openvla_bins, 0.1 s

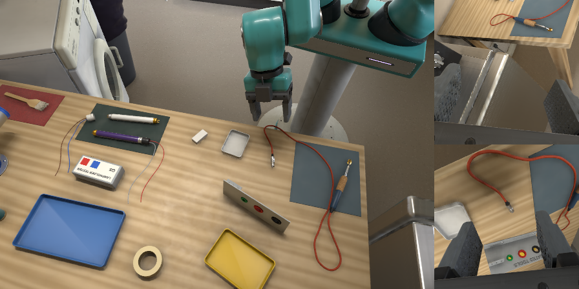R 129 -73 669, 21 79 57, 90 7 -43, 62. L 561 -77 543, -79 59 16, -6 -33 94, 94. Camera 628, -1 -54 -84

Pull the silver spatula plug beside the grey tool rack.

130 132 129 126 115 119 168 128 128 128 128 128 128 255
